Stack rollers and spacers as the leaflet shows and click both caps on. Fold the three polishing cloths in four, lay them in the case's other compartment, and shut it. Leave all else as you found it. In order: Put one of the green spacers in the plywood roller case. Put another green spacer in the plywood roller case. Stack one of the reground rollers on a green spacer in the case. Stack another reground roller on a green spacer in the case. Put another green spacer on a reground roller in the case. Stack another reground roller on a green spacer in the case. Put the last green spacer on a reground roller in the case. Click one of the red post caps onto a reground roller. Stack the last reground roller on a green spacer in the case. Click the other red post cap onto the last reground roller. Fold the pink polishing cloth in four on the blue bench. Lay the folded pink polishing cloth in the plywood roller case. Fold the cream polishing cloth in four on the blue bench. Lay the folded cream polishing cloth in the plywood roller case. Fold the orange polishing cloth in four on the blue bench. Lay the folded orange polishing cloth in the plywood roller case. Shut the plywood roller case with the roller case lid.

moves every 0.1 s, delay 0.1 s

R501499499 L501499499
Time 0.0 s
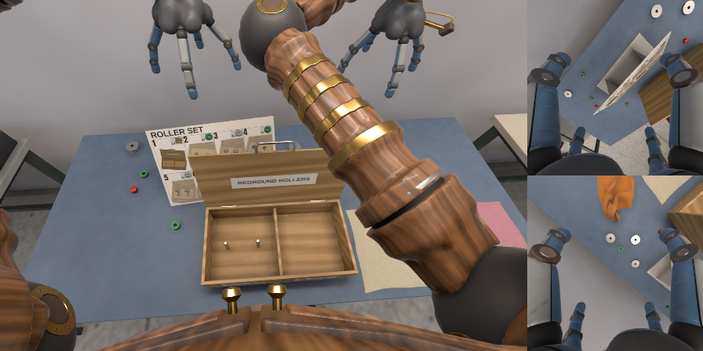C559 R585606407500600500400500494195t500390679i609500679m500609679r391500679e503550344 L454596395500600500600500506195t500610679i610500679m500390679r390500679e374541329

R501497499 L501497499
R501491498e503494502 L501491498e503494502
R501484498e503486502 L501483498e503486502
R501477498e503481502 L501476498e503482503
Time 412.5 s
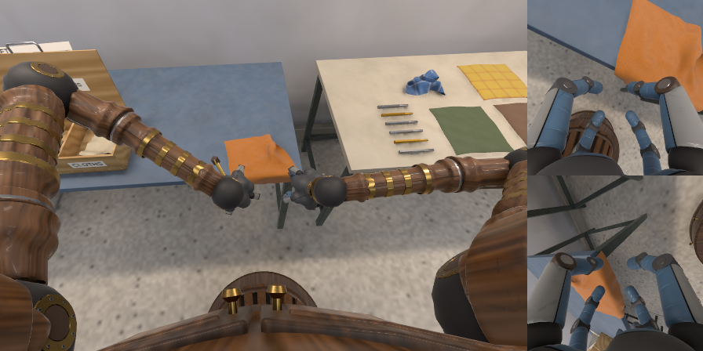C559 R533690350489585551416520449066t500457679i542500679m500543679r457500679e641603312 L474689348496587550529453583067t500543679i544500679m500457679r456500679e393575342

R500507506508494493500 L501508502506511508500
R499508507507494493500 L501508503506511508500
R498509511507495494500 L501508506506512507500
R499509515507496494500 L500509510506511507500
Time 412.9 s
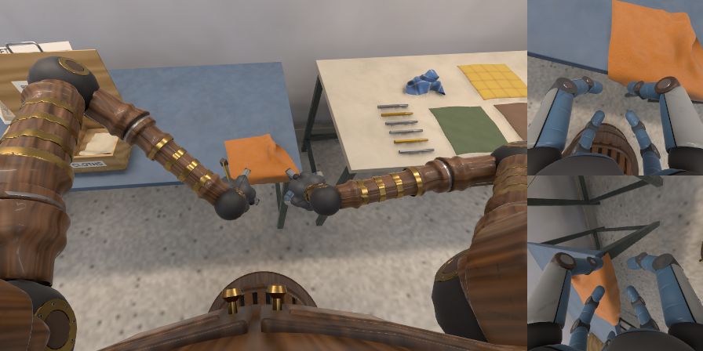C559 R533693354492580559424534444066t500457679i543500679m500543679r457500679e637603316 L475692350496581558549451572068t500544679i544500679m500456679r456500679e402575346

R499509517506497494500 L498509515505509507500e518497505
R498507518504498495500 L498509519504508507500e515494505
R498505514503499496500 L499507518503506505500e510496503
R499504510 L499505513502504503500e507497502
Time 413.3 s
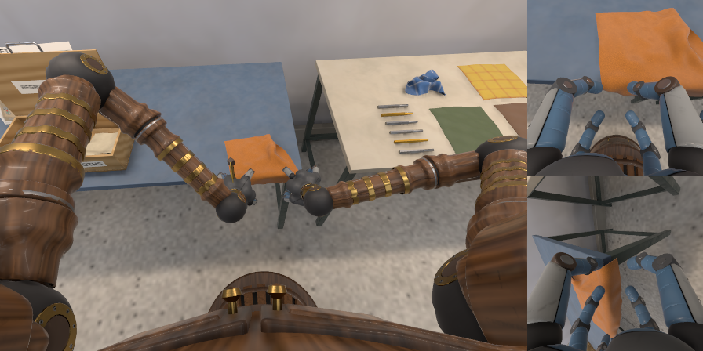C559 R533697362495575565431545444066t500457679i543500679m500543679r457500679e632605321 L475697357496576565565452559068t500544679i544500679m500456679r456500679e409574348

R499501505501499499500 L498502506e502500500
Le500499500
R499499498 L499499499
hold
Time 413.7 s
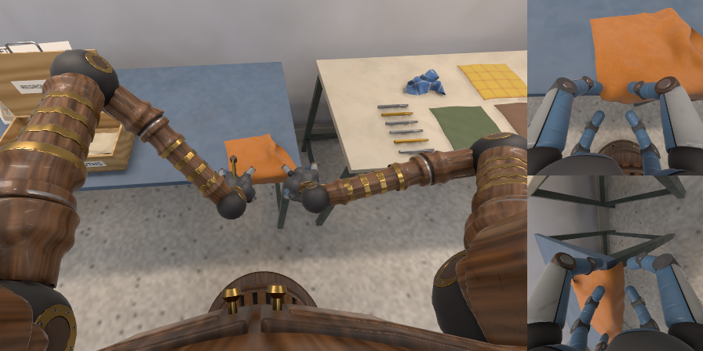C559 R533698365496574567432547444066t500457679i543500679m500543679r457500679e630605322 L475698361497574567568453556068t500544679i544500679m500456679r456500679e411573349

hold
hold
R499501499500501500500t500497500i503500500m500502500r497500500 L499502499t500503500i502500500m500498500r498500500
R499503498 L499505499i503500500m500497500r497500500
R499503497t500495500i505500500m500505500r495500500 L500505499501500500500t500505500i505500500m500495500r495500500
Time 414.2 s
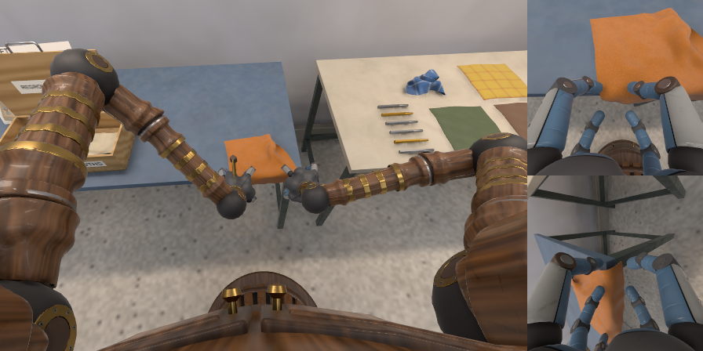C559 R533699365497574567432547444067t500457679i543500679m500543679r457500679e630605322 L475698361497575567568453556069t500544679i544500679m500456679r456500679e411573349

R500503497t500497500r497500500 L500504498t500503500
R500502498 L500503498i502500500
R499501500m500501500
R499500503 L499500501
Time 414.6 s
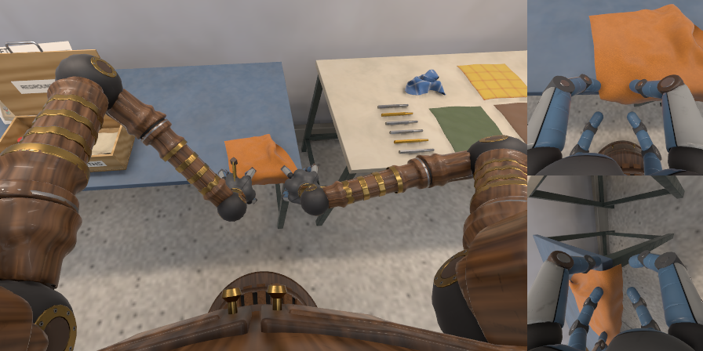C559 R533700364497574567432547444075t500452679i548500679m500548679r452499679e630606322 L475700361497574567568452556078t500549679i549500679m500451679r451500679e412576349

R499500505r500501500 L499500504
R499500507 L499500506
R499500508r500502500 L499500506
R499500508 L499500506
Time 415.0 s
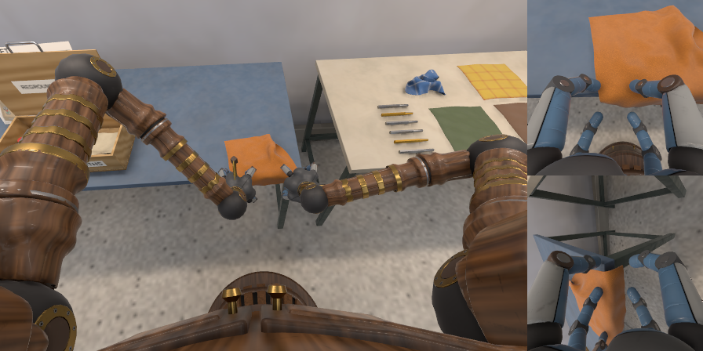C559 R532700366497574567432547444076t500452679i548500679m500548679r452499679e630606322 L475700363496574567568452556078t500549679i549500679m500451679r451500679e412575349

R499500506 L499500505
L499500503
hold
Li499499501
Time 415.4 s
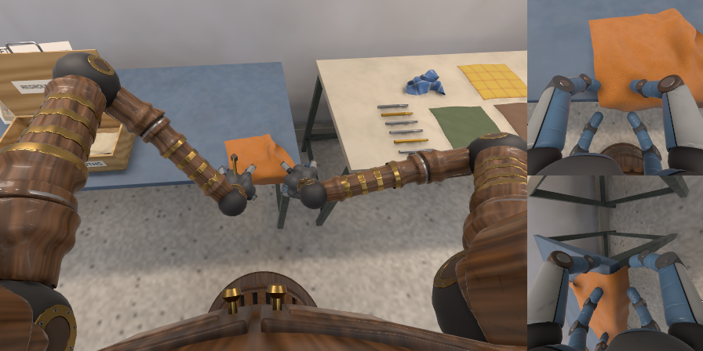C559 R532700369497574567432547444076t500452679i548500679m500548679r452500679e629605323 L475700365496574567568453556078t500549679i549501679m500451679r451500679e411575349

L499500499
hold
Rr500502501 Li499498500
hold
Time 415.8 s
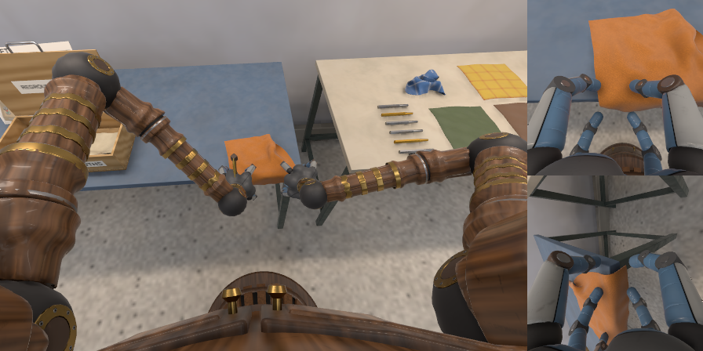C559 R532700369497574567432547444076t500452679i548500679m500548679r452500679e629605323 L475700365496574567568452556078t500549679i549501679m500451679r451500679e411575349

hold
Rr501502500
Rt500497500i503500500m500503500r498502500 L500500499t500503500i502498500m500497500r497500500
R498500499r497502500 L502500499499500500500i503498500
R496501498 L505501498t500503500
R496501497t500495500i505500500m500505500r493501500 L506501498499500499500t500504500i505498499m500496499r496500500
R496502497500499499500r493502500 L506502498i504499499m500497500
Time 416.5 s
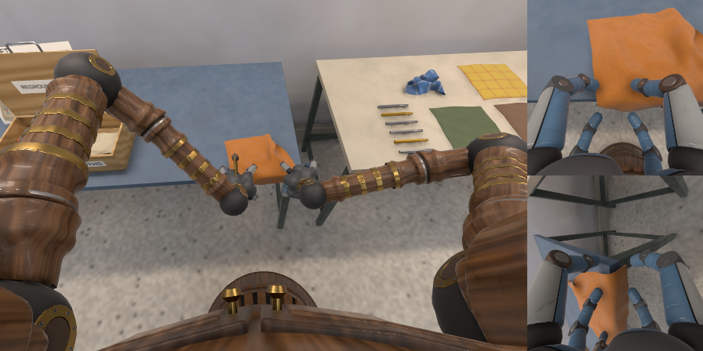C559 R532700369497574567432547444081t500450679i550500679m500550679r449500679e629606323 L476701365496574567568453556083t500551679i552499679m500448679r448500679e412575349

R497502498 L503503498i503499499
R499502499 L501503499m500499500
R500502499 Li498500500
R499502499r500501500 L499502500i497500500
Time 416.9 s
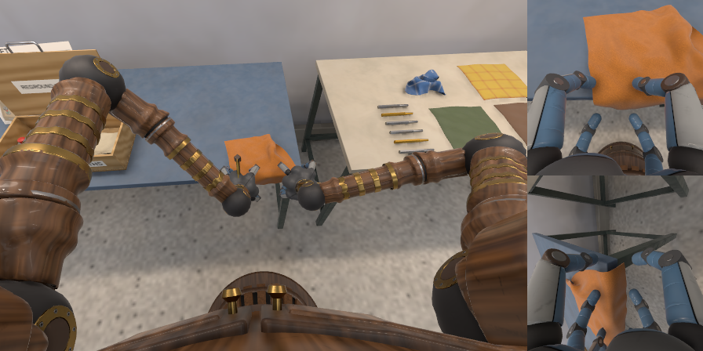C559 R531701369497574567432548444089t500445679i555500679m500554679r442500679e628606324 L478701364497574567568453556090t500555679i559499678m500446679r445500679e413576349

R499502502r502501500 L499502502i496500500
R499501504 L499502504t500497499i496501499m500504499r505500499
R500501506r503502500 L498502506t500494499i492500499m500509498r509500498
R500501507r504502500 L498502507t500492498i489500498m500511497r511500497e502494501
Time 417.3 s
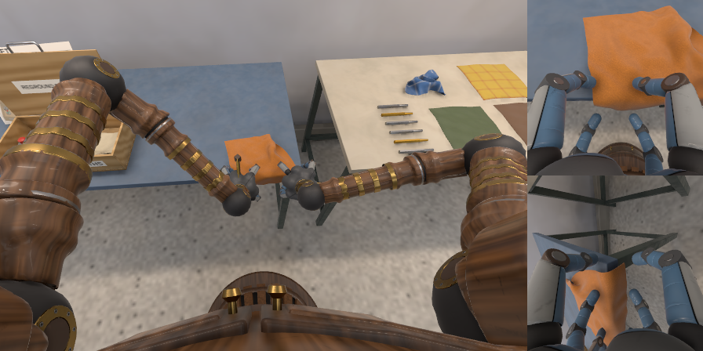C559 R531702370496574567432548444090t500445679i555500679m500555679r442499679e628607324 L478702365497574567568452556089t500555678i558500678m500446679r446500679e413577349

R500501507 L498502507r508500498e502494501
R500501507r505503500 L498503507t500496500i494499500m500503500r503500500e499497500
R500501507r505503500 L498503506i497499500m500499501r499500501e496500499
R500501506r506503500 L498504505t500500501i499499501m500497502r497500501e498501499
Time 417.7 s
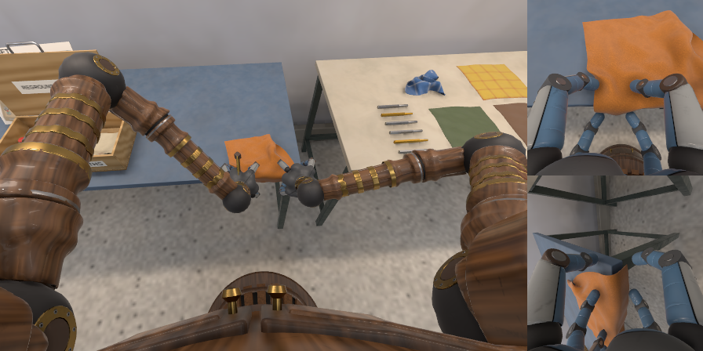C559 R531702373496574567432547444090t500445679i555500679m500555679r442499679e627606325 L477701368497574567568452556073t500549677i552501677m500456676r456500676e413575350

R500502503499501499500 L498504503i500499501r498500501
R500502501 Lt500500501i501499501r498500501
Rr505503500 Lt500501501m500498501r498500501
Li501498501
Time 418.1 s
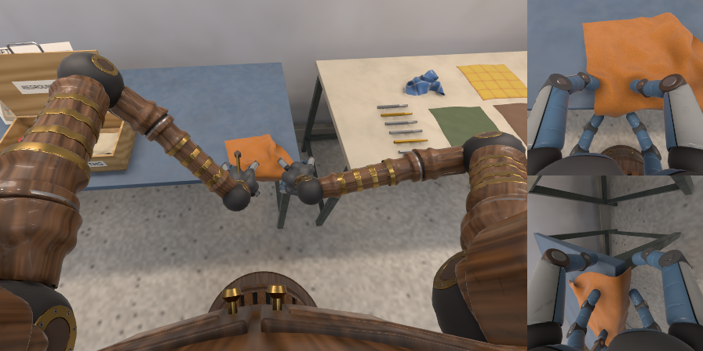C559 R530702374496574567432547444090t500445679i555500679m500555679r444500679e627606325 L477701369497574568568452556077t500550678i552502678m500453678r453500678e413575350

Rr506503500
Lr499500500
Lm500499500
hold
Rt500497500i503500500m500503500r503503500 Li501498501
R502503501 Lr499500501
R503504502m500503500r502503500
R503504503t500497500i504500500m500504500r499503500 Lr499500500
R503504503i503500500m500503500
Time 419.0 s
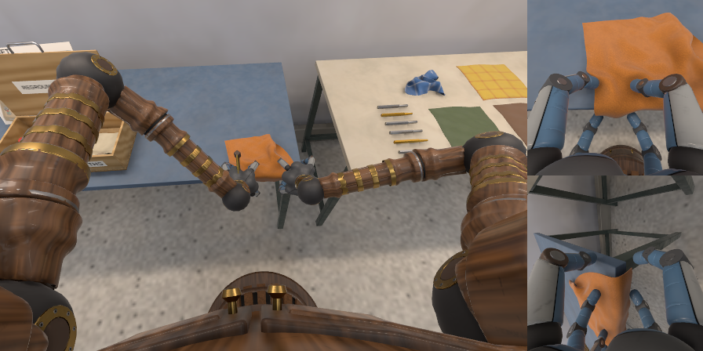C559 R531702374496574568432547444095t500443679i557500679m500557679r443500679e628606325 L477702369497574567568452555079t500550678i554502679m500452679r451500679e413575350

R503504503t500495500i505500500m500505500r496503500
R502504503t500498500i502500500m500502500r499503500
R502504503t500494500i506500500m500506500r495503500
R502504502t500496500r496503500
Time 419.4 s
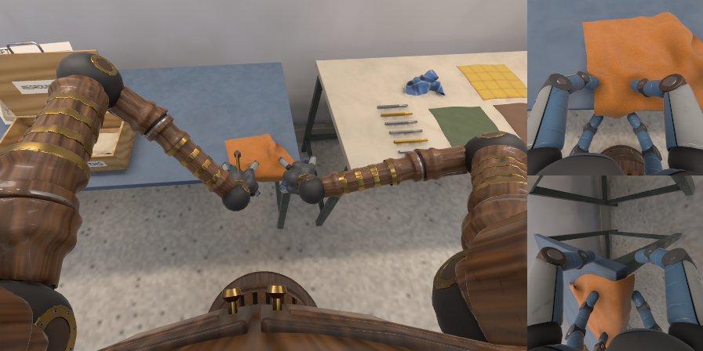C559 R532703375496574568432547444103t500438679i561500679m500561679r437500679e628605324 L477702369497574567568452556079t500550678i554502679m500452679r451500678e413575350

Ri504500500m500504500
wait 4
Rr502502500
R499501500r503502501
R496499500
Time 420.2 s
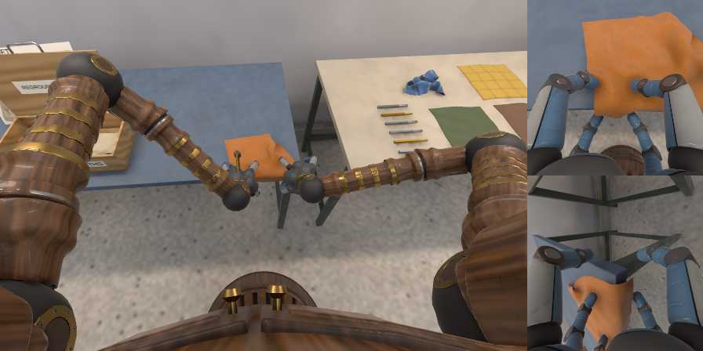C559 R532703376496574567432547444111t500435679i566500679m500566679r432500678e628605324 L477702369497574567568452556079t500550678i554502679m500452679r451500678e413575349

R492496500t500501500i499500500m500499500 L499504499
R486496501t500502500i497500500m500497500r503500500 L499504497
R482496501t500506499i491500499m500491499r507499499 L499503495
R483496502t500512498i484500497m500484497r514499497 L499503494
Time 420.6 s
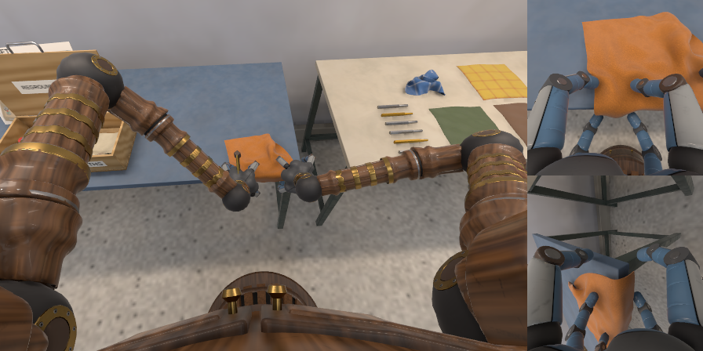C559 R529702376497574567432547444110t500435679i565500679m500565679r435501679e626606326 L477702369497574568568452556080t500551678i555502679m500452679r451500678e413575349

R488496501t500502500i497500500m500497500r503499500 L499503495
R494496499t500499501r499500501 L499501496t500498500
R499496498t500498501i502500501m499502501r498500501 L499499496
R501497498t500504500i494500500m499495500r505500500 L499497498
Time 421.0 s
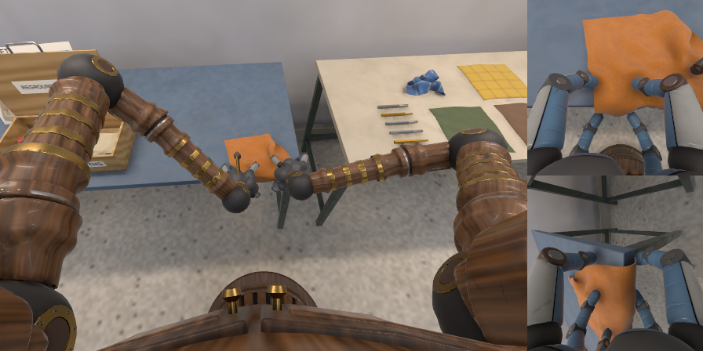C559 R524701376497575567432548444097t500441679i557500678m501558678r442500678e622607328 L478702367497574567568452556082t500553679i556502679m500452679r451500678e413575349

R502497498t500502500i499500500m499499500r502500500 L499495499
R502497497t500502500i498500500m499497500r503500500 L499495501m500499500
R502497495t500508498i488500497m499487497r511500497 L499495502t500498500i497500500
R502497493t500515496i479499494m499477494r520500494 L499495503t500499500i497500499m500502500r501500500
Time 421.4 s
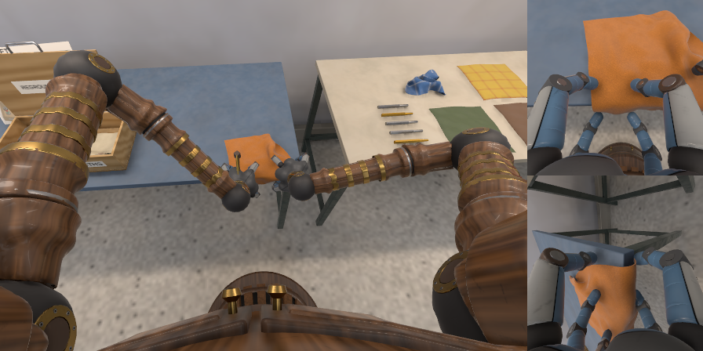C559 R525700375497574567432548444096t500443679i556501679m501559679r444500679e622607328 L477700367497575566568453556080t500551679i555500679m500451679r451500678e412574349

R502497493t500517495i476499492m499473492r523500493 L499496502t500495499i492500498m500508498r507500499
R502497494t500512497i481499495m499480495r516500496 L498497501t500497500i496500500m500502500r503500500
R502496495t500504500i491499499m499492499r505500501 L498498500t500495500i496500500m500503500r504500500
R502494495t500498503i497499501m498498501r496500504 L499498499i497500501
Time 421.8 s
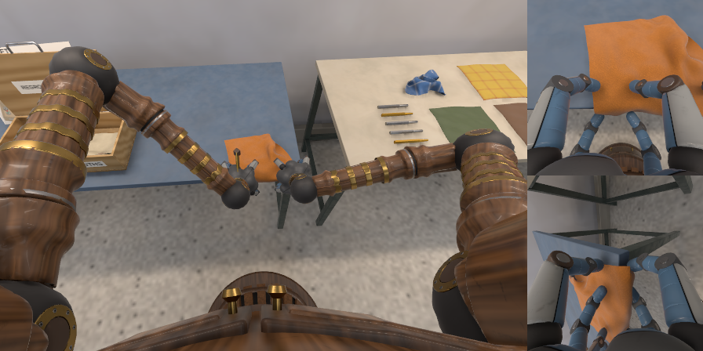C559 R526700373497574567432547444060t500461674i541501675m502541675r465500673e624607327 L477698368497575566568453556072t500547678i549500678m500456678r455500678e411572349

R502493494 L499498497t500496500i496500500m500504500r504500500
R502493493t500500502i496497500m499496500r497500502 L498497496t500496500i496500500
R502494494i497498500r500500501 Lt500495500i495500500m500504500r504500500
R502497497t500503500i496499500m500496500r502500500 L499498498t500496500i496500500m500504500r504500500
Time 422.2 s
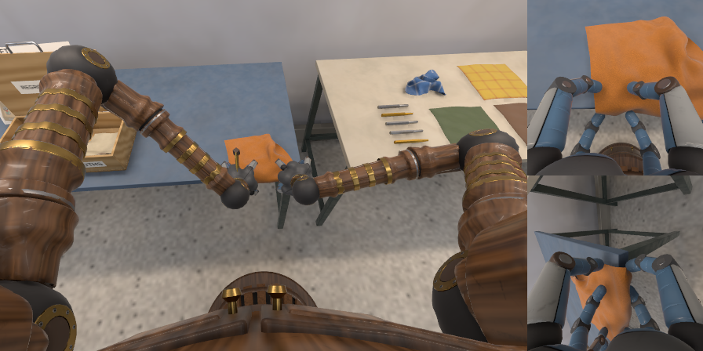C559 R527698371497574567432548444061t500459677i538501677m500539677r462500676e625606326 L477698368497575566568453556065t500543679i545500679m500458678r458500678e411571349

R502498498t500498501i503500502m500503502r496500502 L499498498t500496500i496500500
R501497498t500501501i502500502m500501502r499500502 L499498498t500496500i496500500m500504500r504500500
R501497497t500502499i497500499m500496499r504500499 L498498497t500496500i496500500m500504500r504500500
R502497497t500499501i500500501m500500501r500500501 L498497497t500496500i496500500e501495501
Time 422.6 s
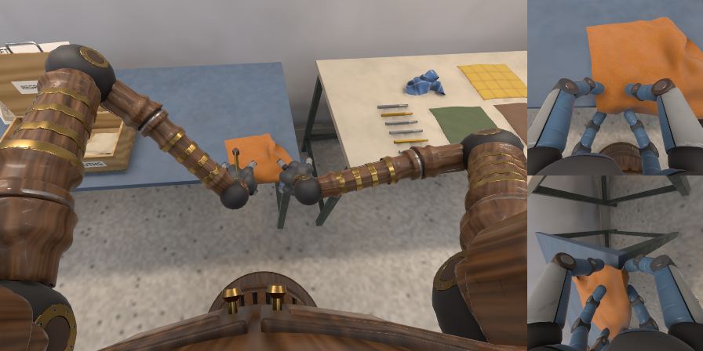C559 R528697370497574567432547444060t500460678i538500678m500539678r460500678e626605325 L477697367497575566568453556056t500537679i540500679m500462678r461500678e411571349

R502497496t500503501i497500501m500497501r503500501 L498497498t500496500i496500500m500504500r504500500
R502497497t500502501i498500501m500498501 L499497498t500496500i496500500m500504500r504500500
R502497498t500505500i496500500m500495500r504500500 L499498497t500496500i494500500
R501498498t500505500i495500500m500495500r505500500 L499498497t500496500m500504500r504500500
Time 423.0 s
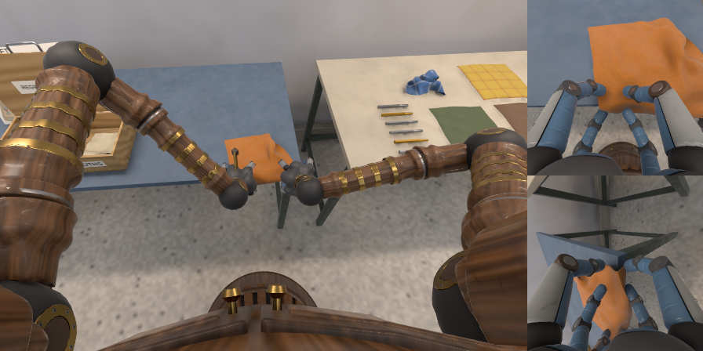C559 R529695369497574567432547444054t500463679i535500679m500536679r463500679e628604325 L476696367497575566568453556046t500532679i536500679m500466678r466500678e411570349

R501498498t500506500i495500500m500495500r505500500 L499498498t500496500i494500500m500504500r504500500
R502497498i495500500m500495500r505500500 L499497498t500496500i495500500m500504500
R502497497t500504500i495500500m500495500r505500500 L499497497t500496500i495500500m500504500r506500500
R501497497t500504500i495500500m500495500r505500500 L500497498t500496500i495500500m500504500r504500500
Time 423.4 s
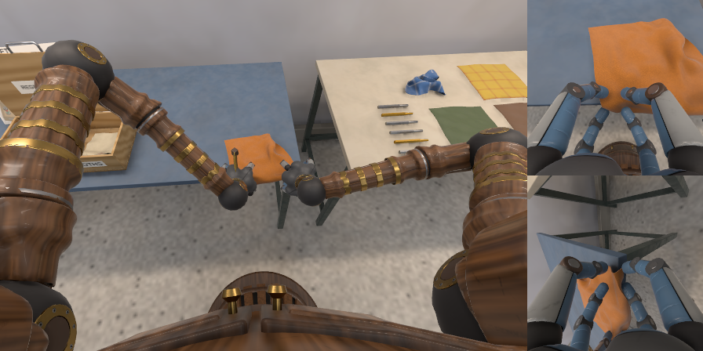C559 R530695369497574567432547444042t500469679i530500679m500531679r469500679e629603324 L476695366497575566568453556037t500527679i529500679m500470679r470500678e411569349

R501497498t500504500i495500500m500495500r505500500 L500498499t500496500i495500500m500506500r506500500
R500497499t500504500i495500500m500495500r505500500 L499498499t500496500i495500500
Rt500504500i495500500m500494500r506500500 L499498499t500496500i495500500m500506500r506500500
R499498499t500504500i495500500m500494500r506500500 L499497499t500495500i495500500m500505500
